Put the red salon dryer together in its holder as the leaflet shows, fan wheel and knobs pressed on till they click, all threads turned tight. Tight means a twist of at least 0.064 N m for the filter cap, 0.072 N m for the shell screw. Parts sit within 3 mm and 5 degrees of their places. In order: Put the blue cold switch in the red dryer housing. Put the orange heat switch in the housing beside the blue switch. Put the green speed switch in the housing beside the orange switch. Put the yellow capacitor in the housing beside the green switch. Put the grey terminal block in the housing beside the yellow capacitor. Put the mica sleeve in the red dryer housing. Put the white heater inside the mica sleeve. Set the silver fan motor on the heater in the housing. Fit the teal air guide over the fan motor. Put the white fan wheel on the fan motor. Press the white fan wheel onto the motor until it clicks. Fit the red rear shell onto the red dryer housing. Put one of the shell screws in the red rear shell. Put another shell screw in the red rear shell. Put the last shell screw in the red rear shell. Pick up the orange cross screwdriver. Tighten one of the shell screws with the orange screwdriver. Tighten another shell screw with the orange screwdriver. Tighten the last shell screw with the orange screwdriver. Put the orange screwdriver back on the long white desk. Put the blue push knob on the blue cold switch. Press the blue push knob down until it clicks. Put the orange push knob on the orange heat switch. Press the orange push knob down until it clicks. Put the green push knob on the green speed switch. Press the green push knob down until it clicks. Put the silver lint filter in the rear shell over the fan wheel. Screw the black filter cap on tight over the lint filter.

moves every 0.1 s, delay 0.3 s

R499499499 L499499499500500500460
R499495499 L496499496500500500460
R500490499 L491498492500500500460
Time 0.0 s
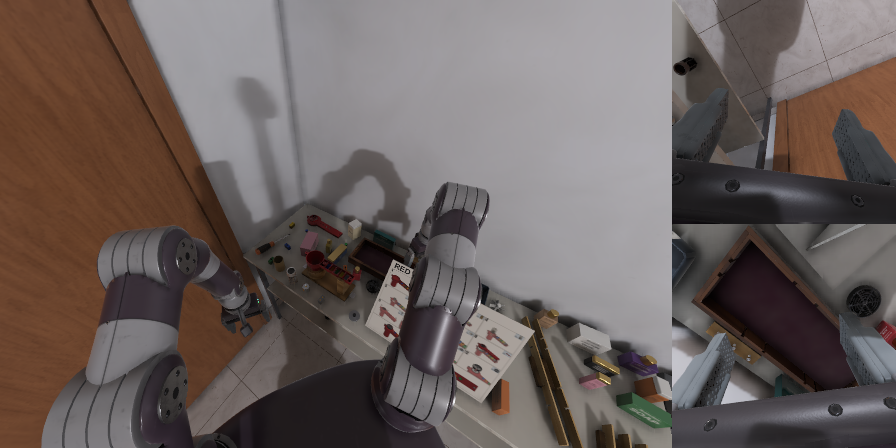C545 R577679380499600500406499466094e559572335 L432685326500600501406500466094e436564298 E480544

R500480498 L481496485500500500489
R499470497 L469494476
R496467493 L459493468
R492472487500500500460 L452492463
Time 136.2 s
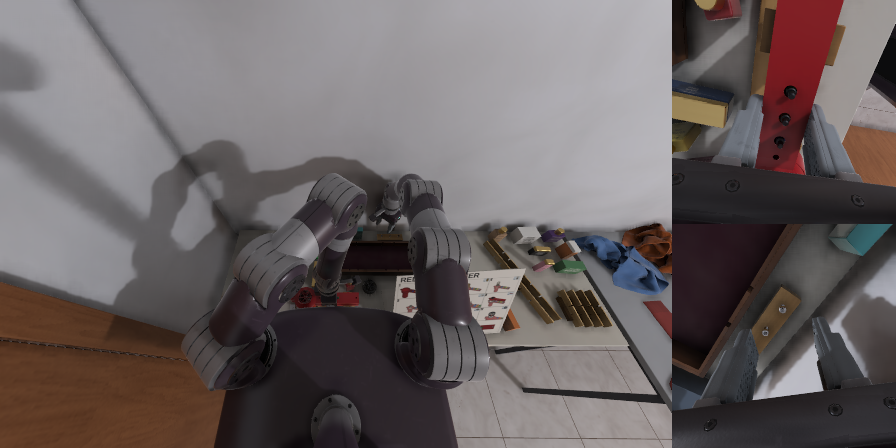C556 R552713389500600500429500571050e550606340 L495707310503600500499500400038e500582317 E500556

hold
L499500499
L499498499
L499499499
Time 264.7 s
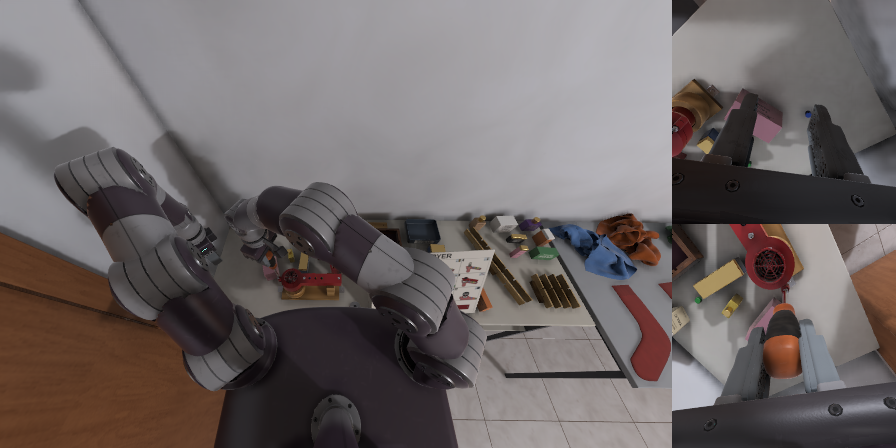C556 R447666328500600501493501400028e494567297 L395680339500600500433501574046e416563311 E500556

R500499501500443500500
R499499500501443500500
R499500499501447500500
R500502499500468500500
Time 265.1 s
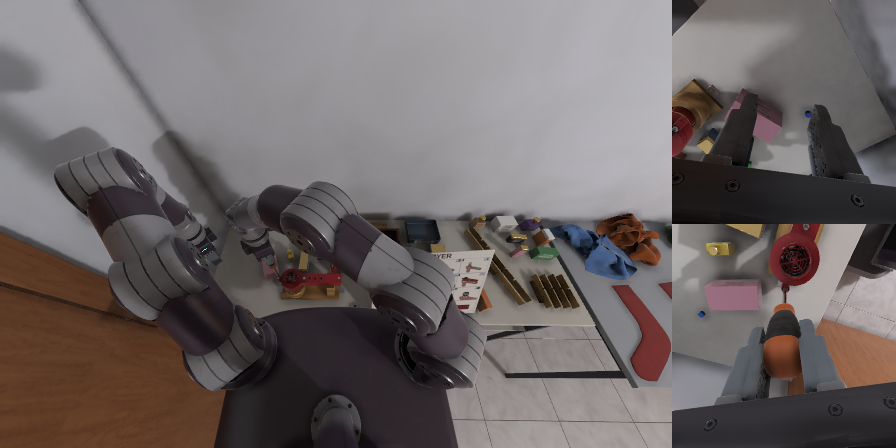C556 R447666329500600500564500424028e494568298 L395680339500600500433501574046e416563311 E500556

R501504499500493500500
R502503499500521500500
R503501498500544500500
R503501498501554501500
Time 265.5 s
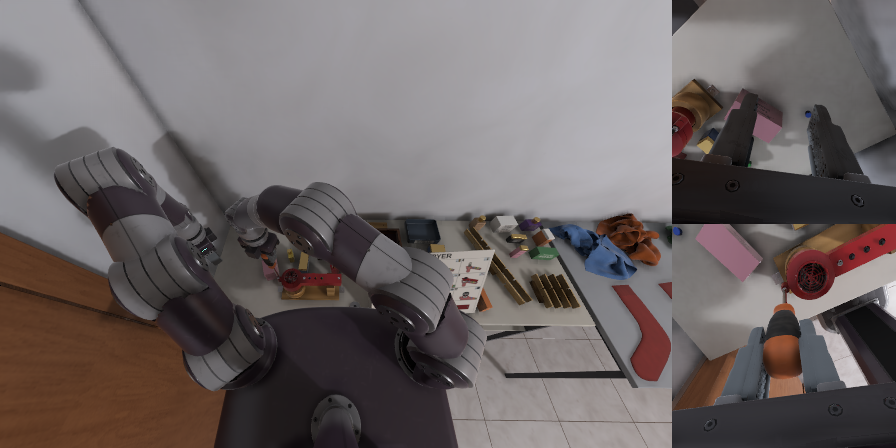C556 R446667329499600500597501474028e494569298 L395680339500600500433501574046e416563311 E500556

R503501498501556500500
R503501497500556500500
R503502497500555500500
R502502497500555500500
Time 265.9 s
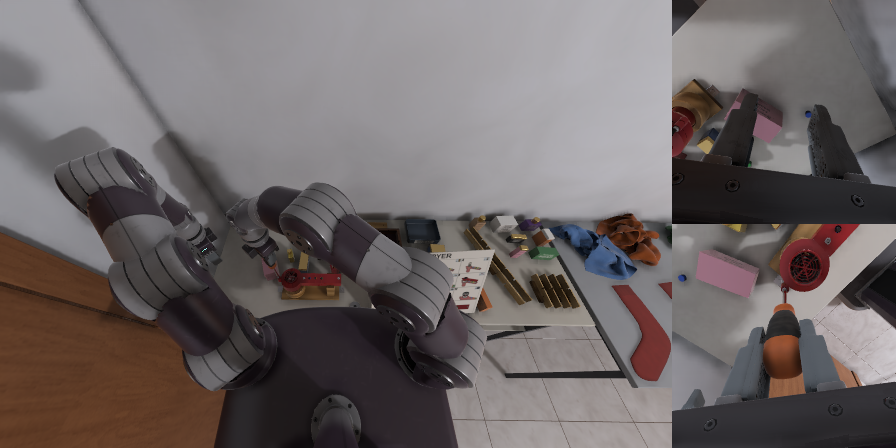C556 R447667329499600501562501421028e494568298 L395680339500600500433501574046e416563311 E500556

R502502497500555500500
R502502497500555500500
R502502497500556500500
R501502497500555500500
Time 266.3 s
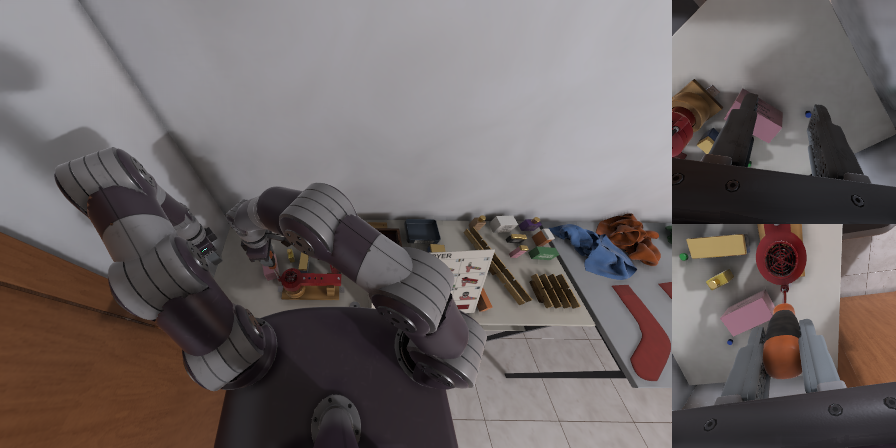C556 R447667328500600501483501401028e494568298 L395680339500600500433501574046e416563311 E500556

R501502497500555500500
R500502497500555500500
R500502497500555499500
R500502498500555500500
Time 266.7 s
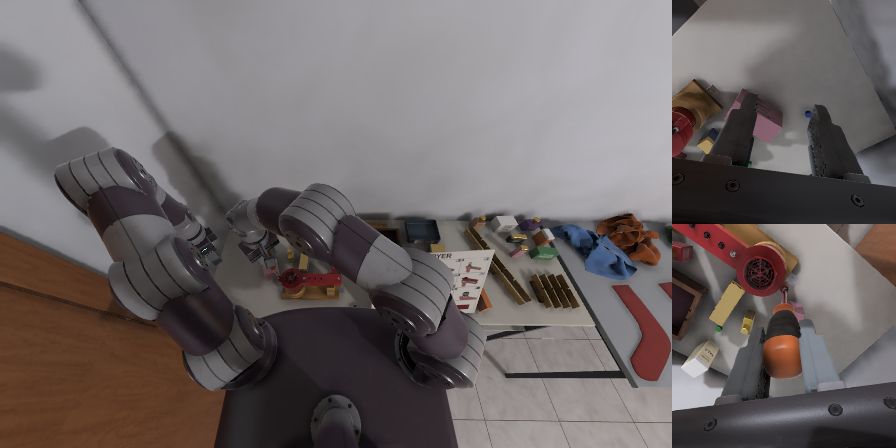C556 R446667328500600500416500446028e494568298 L395680339500600500433501574046e416563311 E500556

R501502498500555500500
R500502499499555500500
R500502499499555500500
R501502499499555500500
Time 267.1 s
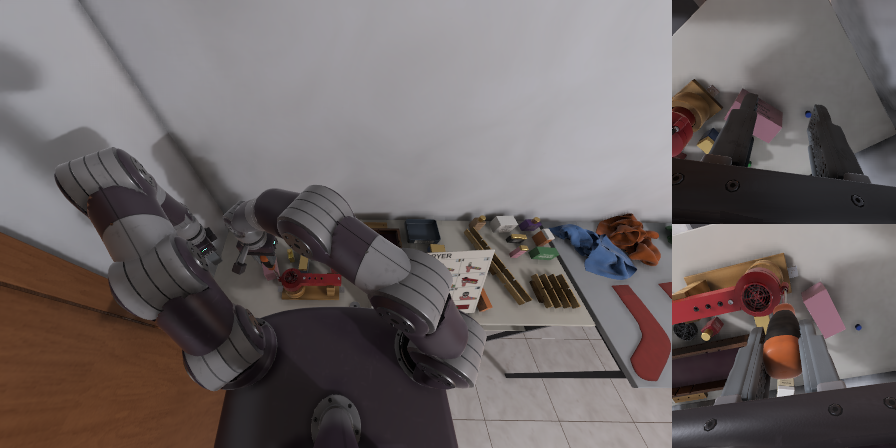C556 R446667327500600500404500526028e493569297 L395680339500600500433501574046e416563311 E500556

R501502499500555500500
R501502499500556500500
R501502500499554500500
R502502500499544501500
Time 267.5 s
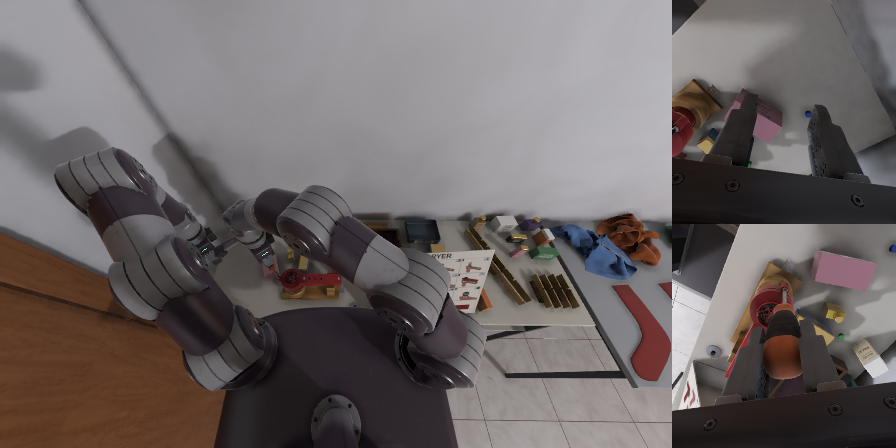C556 R445667328500600500454500589028e493569298 L395680339500600500433501574046e416563311 E500556

R502502499500532501500
R502502498500517500500
hold
hold
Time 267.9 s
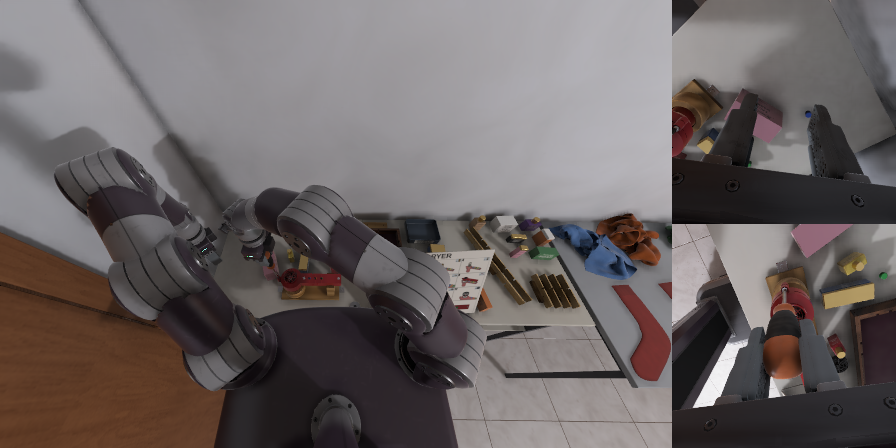C556 R445667329499600500524501597028e493569298 L395680339500600500433501574046e416563311 E500556

R501498498
R502495498499497500500
R501495497499477500500
R501497497500455500500
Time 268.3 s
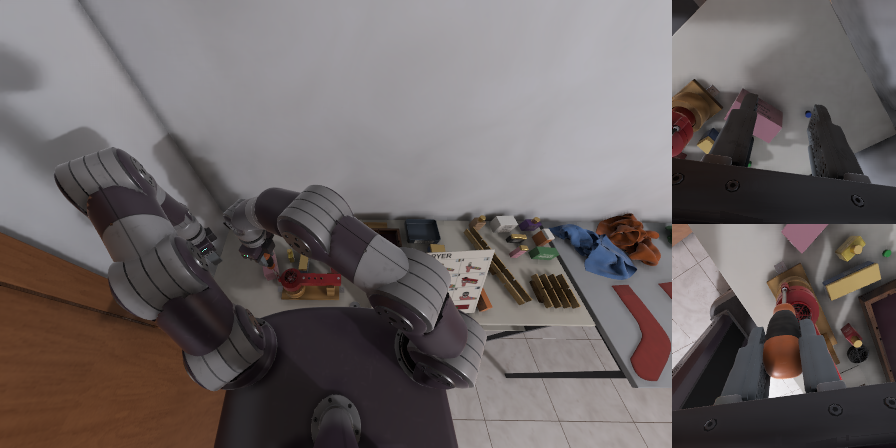C556 R445667329499600500532500595028e493569298 L395680339500600500433501574046e416563311 E500556

R502499497500445500500
R502499496500443500500
R503499497500443500500
R503499498500443499500
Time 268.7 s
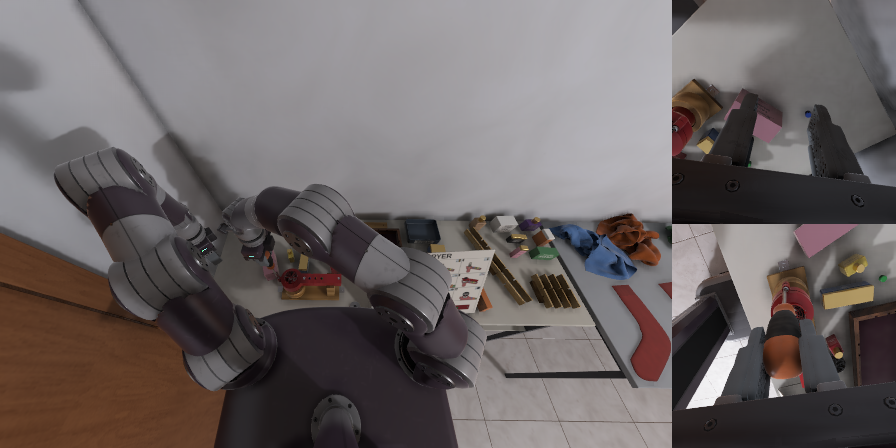C556 R445666328500600499487501599028e493569298 L395680339500600500433501574046e416563311 E500556

R503499498500443499500
R503499498500443500500
R504499498500443500500
R504498499500443500500
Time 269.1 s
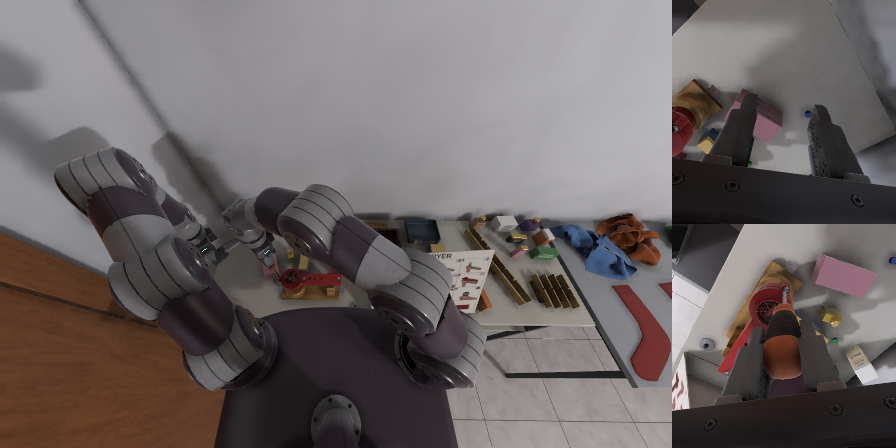C556 R446666327501600499410501544028e493569297 L395680339500600500433501574046e416563311 E500556

R503498500500444500500
R503499501500444499500
R503499501500443499500
R502499501500443500500
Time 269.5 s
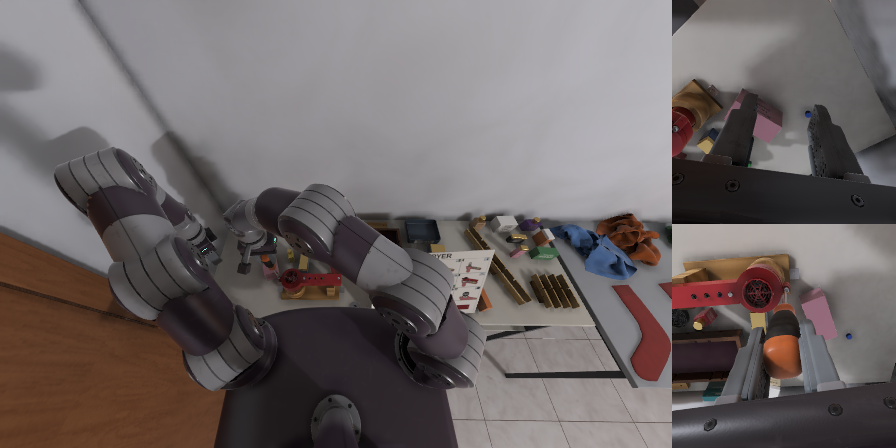C556 R447666327501600500405500470028e494568297 L395680339500600500433501574046e416563311 E500556

R502499501500443500500
R502499501500443500500
R501499501501444500500
R500499501501443500500
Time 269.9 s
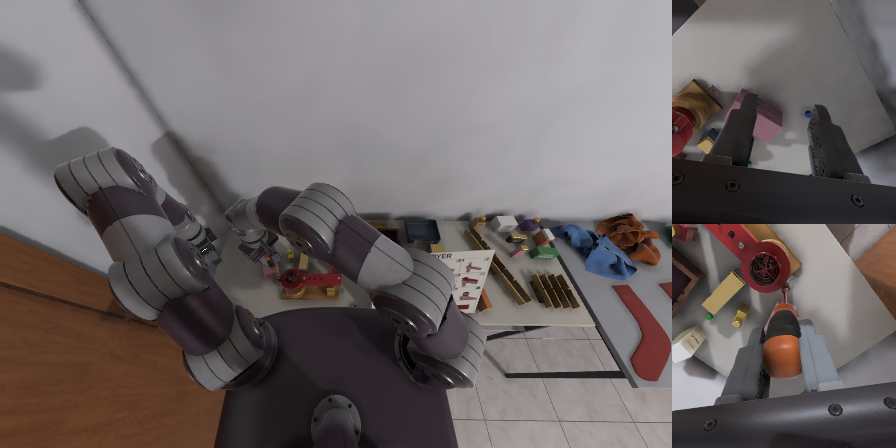C556 R447666328501600500462500408028e494568297 L395680339501600500433501574046e416563311 E500556

R499499501500442499500
R499499501500443499500
R499499500500443500500
R500499500500448501500
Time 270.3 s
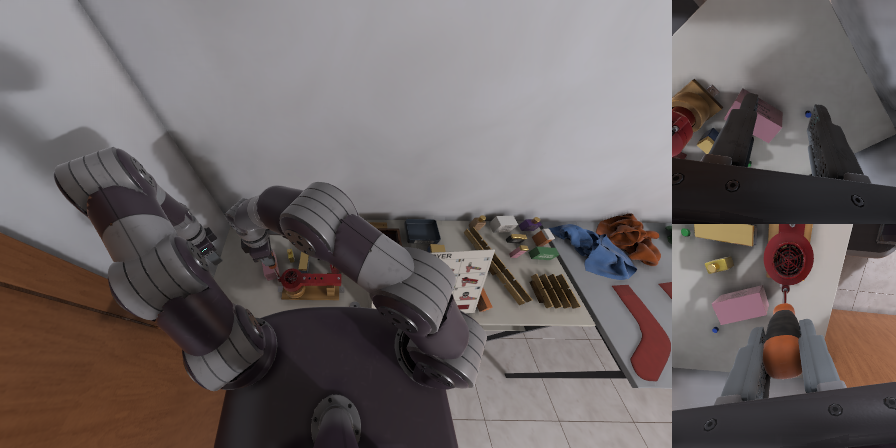C556 R447666329500600501546501411028e494568298 L395680339500600500433501574046e416563311 E500556

R500502499500468501500
R501505499500493500500
R502503499500521500500
R503502498501543500500
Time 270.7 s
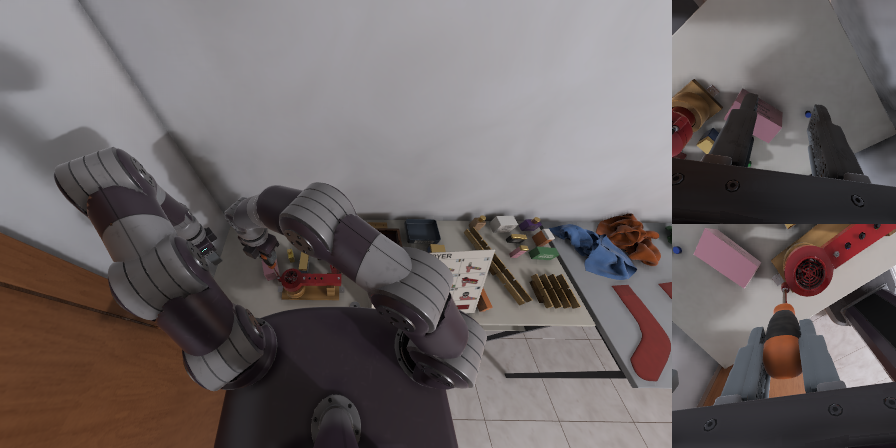C556 R446666329499600500596501471028e494569298 L395680339500600500433501574046e416563311 E500556

R503502498501553500500
R504502498500555500500
R504502498500556500500
R503502497501556500500
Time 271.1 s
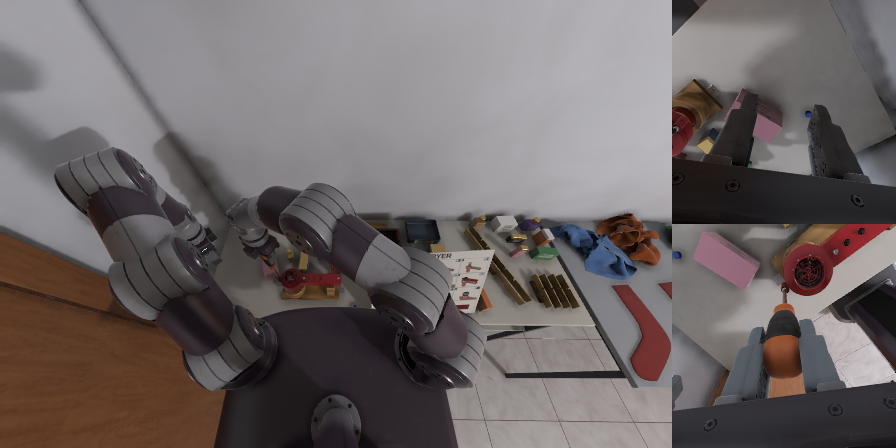C556 R446667329499600501577501436028e494569298 L395680339500600500433501574046e416563311 E500556

R502502497501556500500
R502502497500555500500
R502502497500555500500
R502502497500555500500
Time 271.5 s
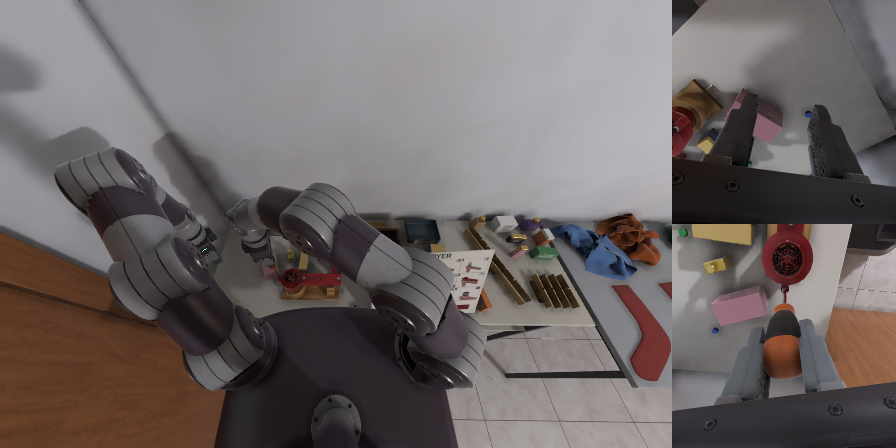C556 R447667328500600501504501400028e494568298 L395680339500600500433501574046e416563311 E500556

R501502497500555500500
R501502497500555499500
R500502497500556499500
R501502498500556500500
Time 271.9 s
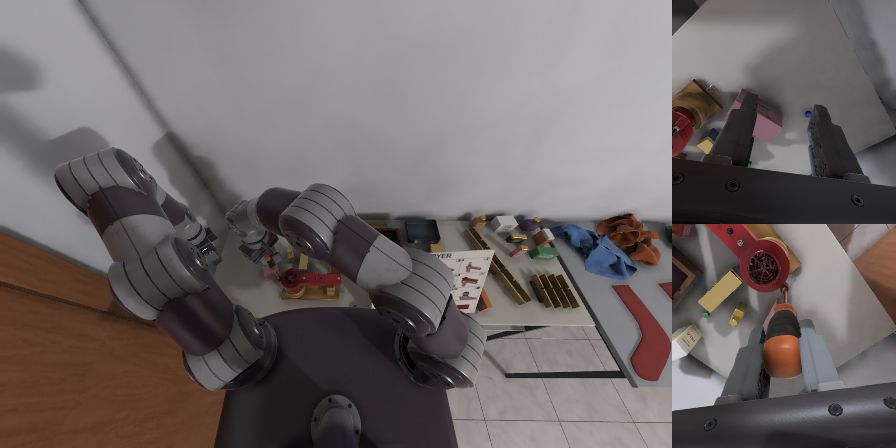C556 R447667328500600500429500430028e494568298 L395680339500600500433501574046e416563311 E500556

R501502498500556500500
R500502498500556500500
R500502498500555499500
R500502499499555500500
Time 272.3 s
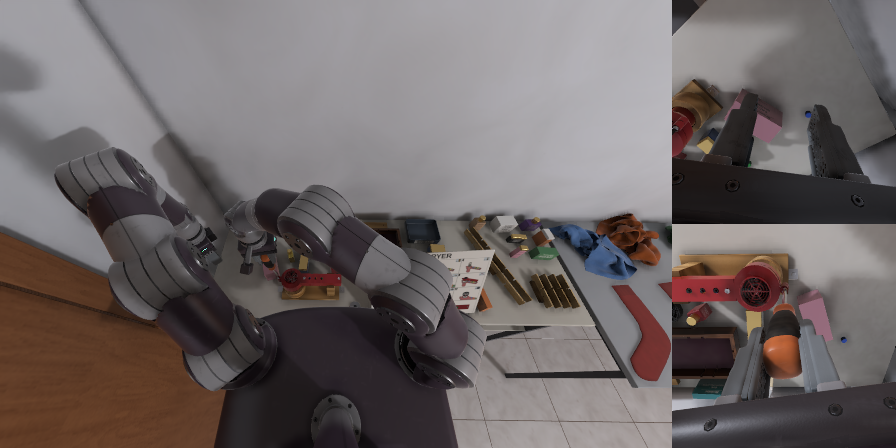C556 R446667327500600500400500506028e494569298 L395680339500600500433501574046e416563311 E500556

R501502500499555500500
R501502500500555500500
R501502499500556500500
R501502499500554500500
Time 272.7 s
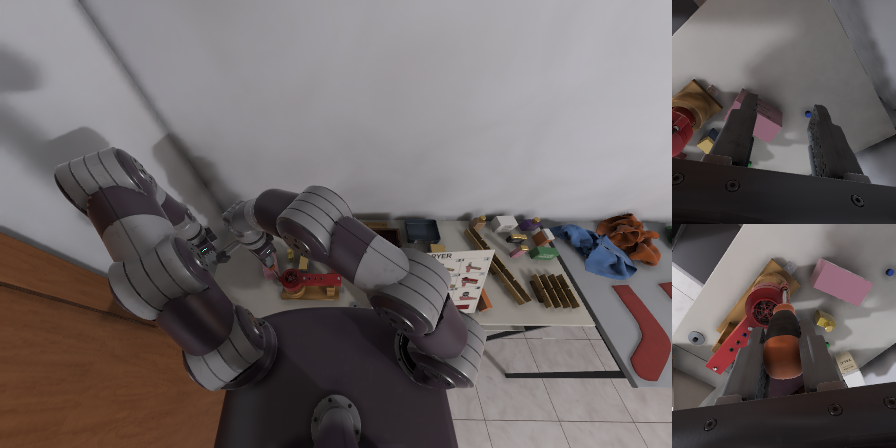C556 R445667328500600499437500578028e493570298 L395680339500600500433501574046e416563311 E500556

R501502500500543500500
R502502499499531500500
R502502499500518501500
hold
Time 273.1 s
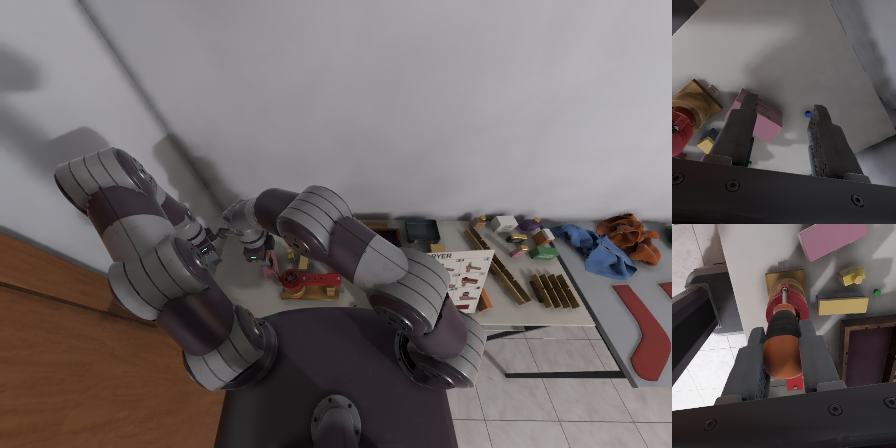C556 R444667328500600500512500599028e493570298 L395680339500600500433501574046e416563311 E500556

hold
hold
R501499498
R501496498499497500500
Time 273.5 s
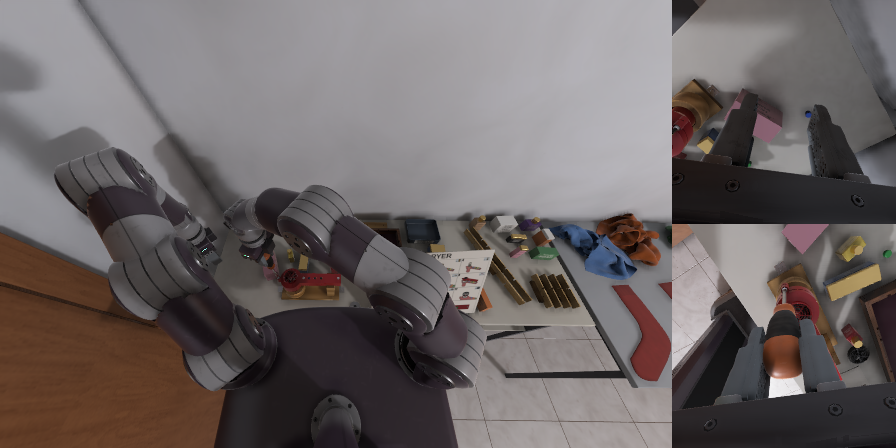C556 R445667329499600500533500594028e493570298 L395680339500600500433501574046e416563311 E500556

R501495497499476500500
R502497497500454500500
R502499496500445500500
R502499496500444499500
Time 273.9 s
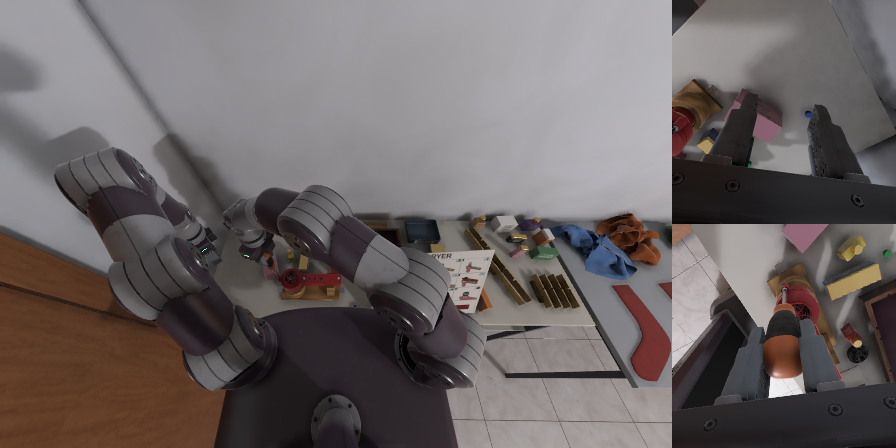C556 R445666328499600499526501597028e493569298 L395680339501600500433501574046e416563311 E500556

R502499497500443499500
R503499498500443500500
R503499498500443500500
R504498498500444500500
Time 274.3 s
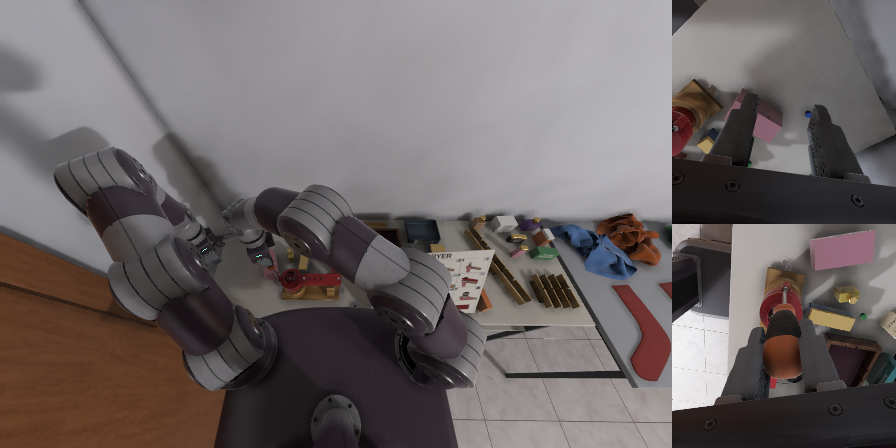C556 R445666327501600499446501584028e493569297 L395680339500600500433501574046e416563311 E500556

R504498499500443500500
R503499500500443499500
R503499500500443499500
R503499500500443500500
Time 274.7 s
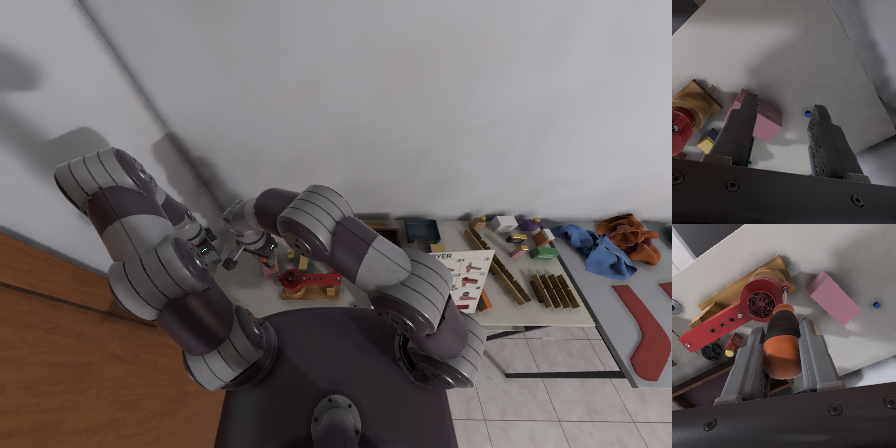C556 R446666327500600500401500513028e494568297 L395680339500600500433501574046e416563311 E500556

R503499500500443500500
R503499501500443499500
R502499501500443499500
R501499501500443500500
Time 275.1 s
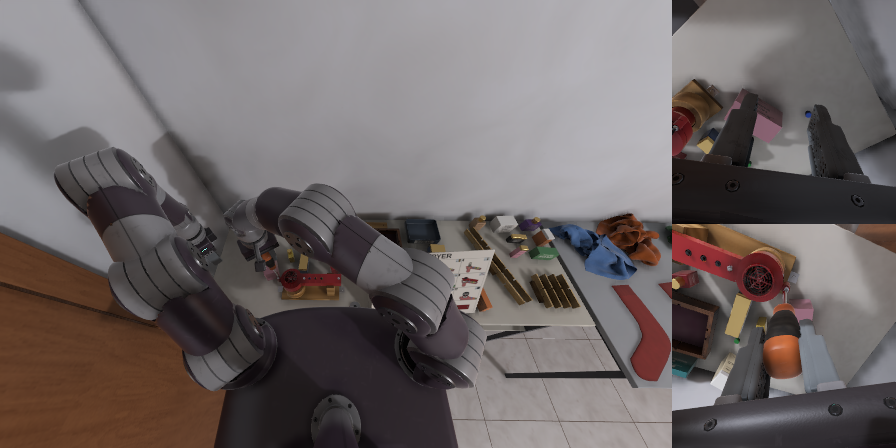C556 R447666327500600500426500433028e494568297 L395680339501600500433501574046e416563311 E500556

R501499501500444500500
R500499501500443500500
R500499501501443500500
R500499501501443500500
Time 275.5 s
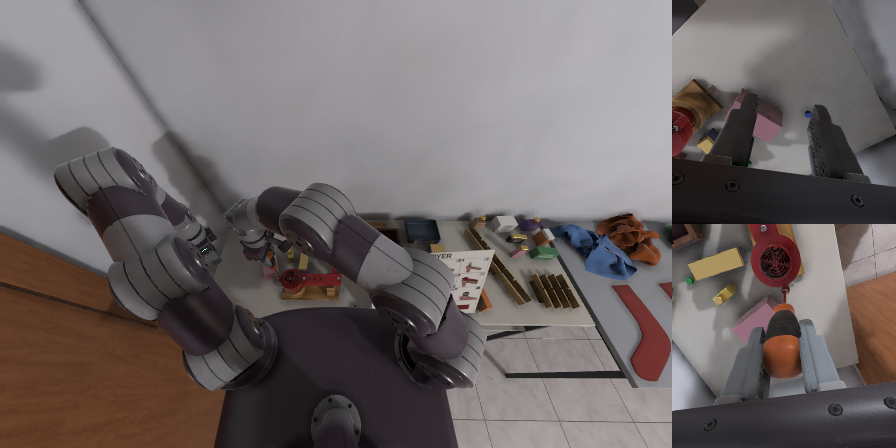C556 R447666328500600500505500400028e494568298 L395680339500600500433501574046e416563311 E500556

R499498500500444500500
R499499500500447500500
R500502500500467500500
R501505499500492500500
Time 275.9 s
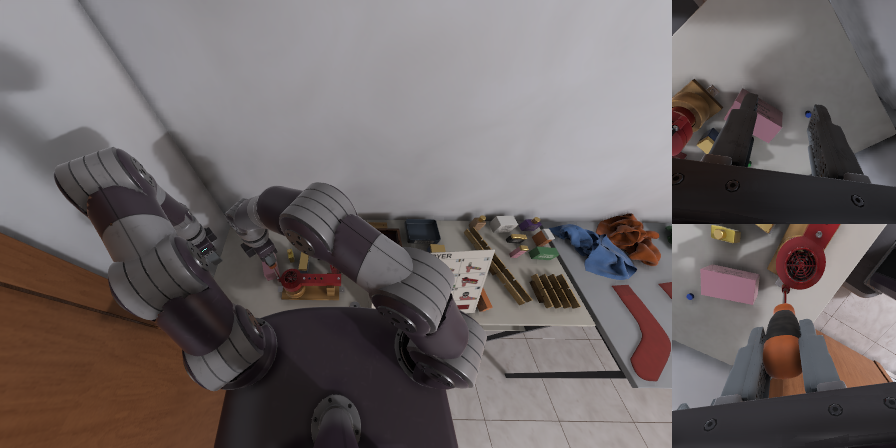C556 R447666329500600501579501439028e494568298 L395680339500600500433501574046e416563311 E500556

R502503499501522500500
R503502498501544500500
R503502498500553500500
R504502498500555500500
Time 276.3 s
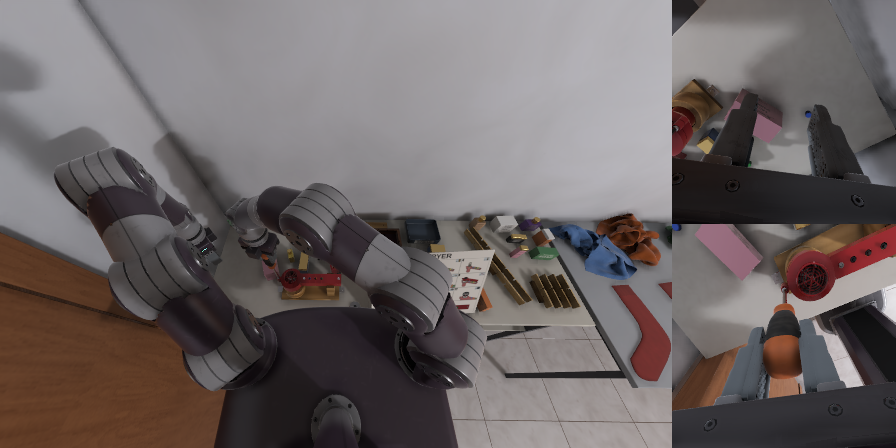C556 R446667329499600501592501461028e494569298 L395680339500600500433501574046e416563311 E500556

R503502498500555500500
R503502497501556500500
R503502497501555500500
R502502497500556500500
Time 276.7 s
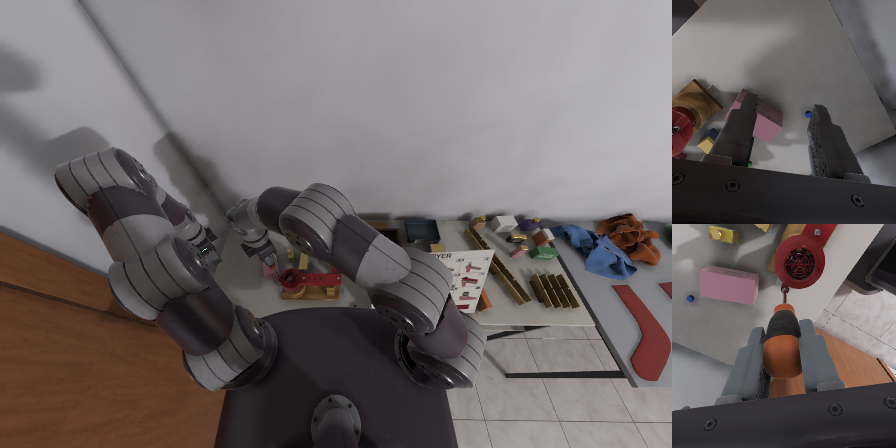C556 R447667329500600500544501410028e494569298 L395680339500600500433501574046e416563311 E500556

R502502497500556500500
R502502497500555500500
R501502497500555500500
R501502497500556499500
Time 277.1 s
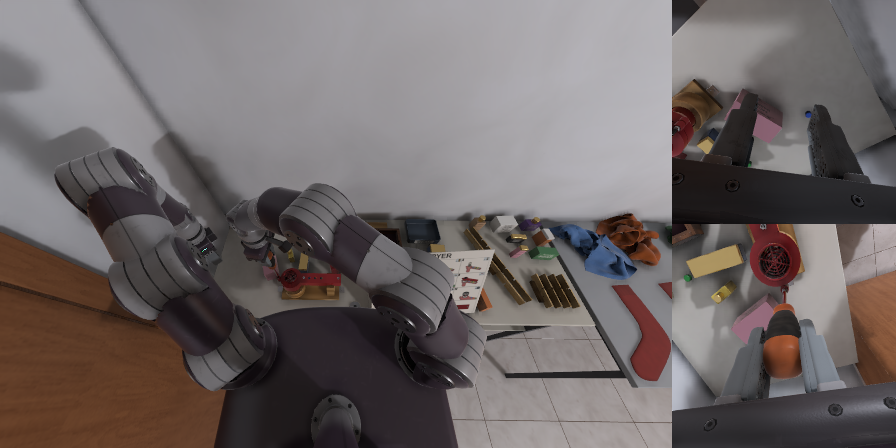C556 R447667328500600500463500407028e494569298 L395680339500600500433501574046e416563311 E500556

R500502497501556499500
R500503497501555499500
R501503498500555500500
R501503499500556500500
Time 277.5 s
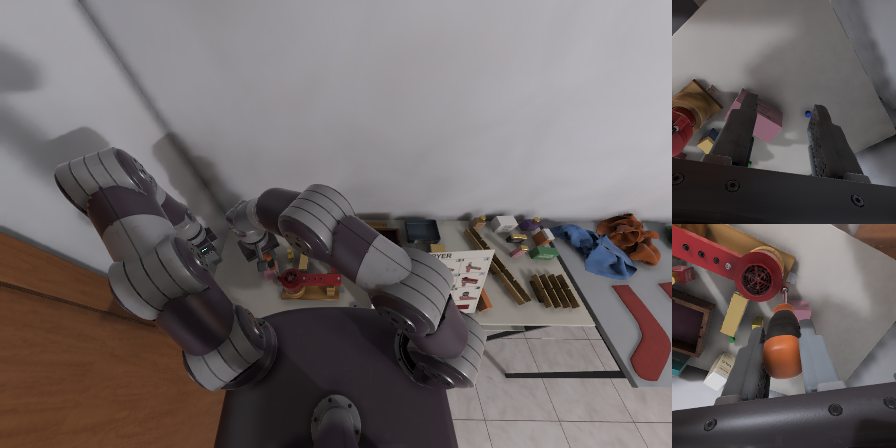C556 R446667327500600500406500465028e493569298 L395680339500600500433501574046e416563311 E500556

R500503499500556500500
R500503499500555500500
R501503499500555500500
R501503500500555500500
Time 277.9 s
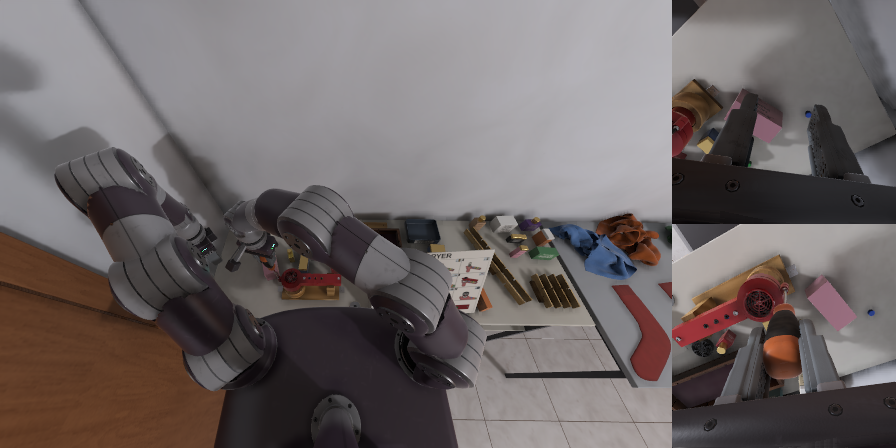C556 R445667327500600500411500546028e493569298 L395680339500600500433501574046e416563311 E500556

R501503500500555500500
R501503500500554500500
R502503500500545500500
R502503499500532500500
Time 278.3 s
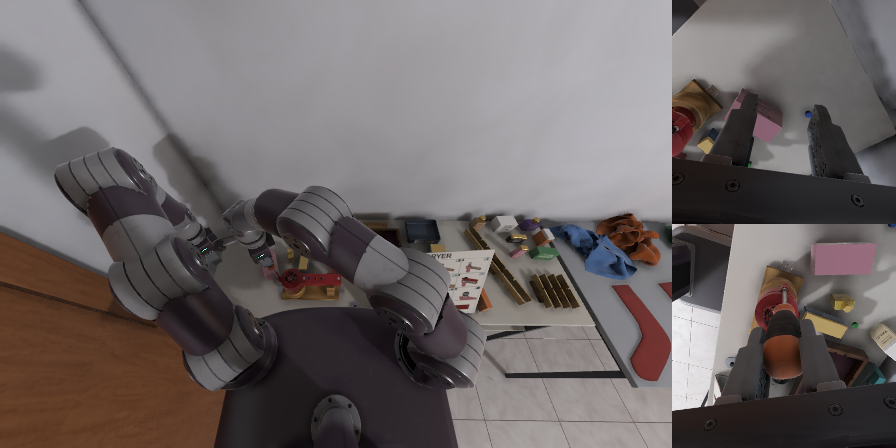C556 R444667328500600500473500596028e493570298 L395680339500600500433501574046e416563311 E500556

R502503499500517500500
hold
R502502498
hold
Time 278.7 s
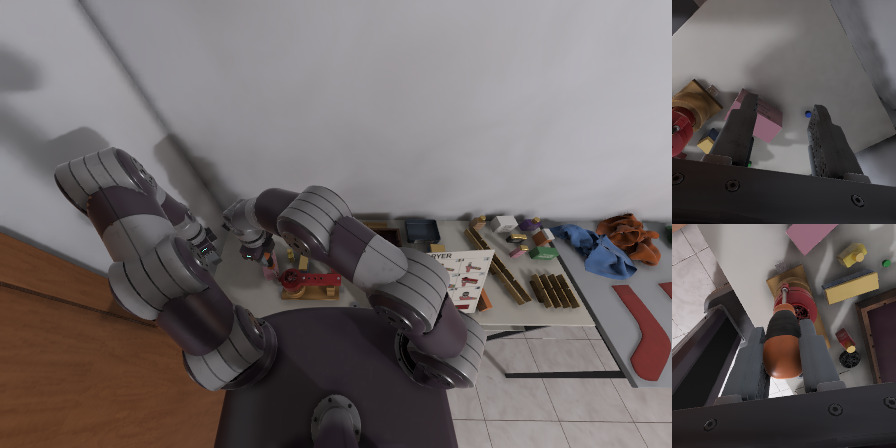C556 R444667329499600500531500595028e493570298 L395680339500600500433501574046e416563311 E500556

hold
R501499498
R501496498500497500500
R501496497500477500500
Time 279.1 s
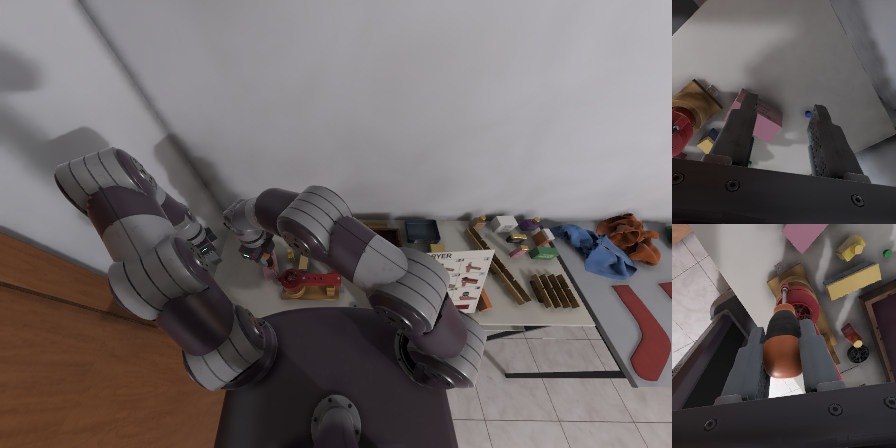C556 R444667329500600500533500595028e493570298 L395680339500600500433501574046e416563311 E500556

R501497496499455500500
R502499496499445500500
R502499497500444500500
R503499497500444500500
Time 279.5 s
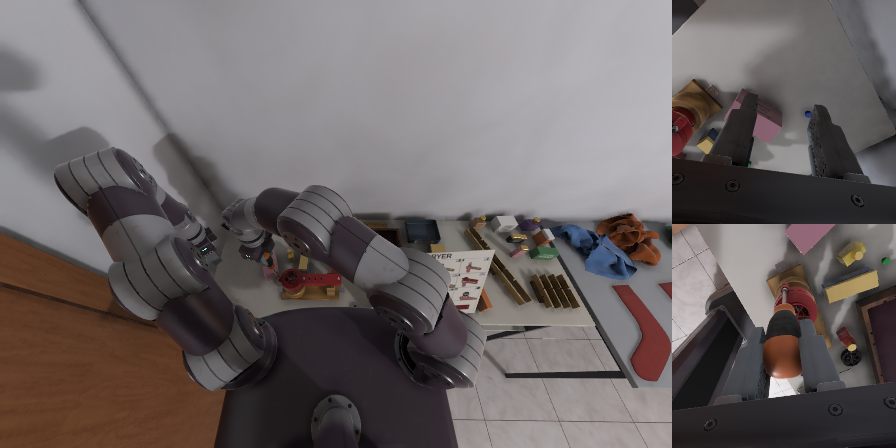C556 R445666328500600500508500600028e493569298 L395680339500600500433501574046e416563311 E500556

R503499497500443500500
R504499497500443500500
R504499498500443499500
R504498499500444499500
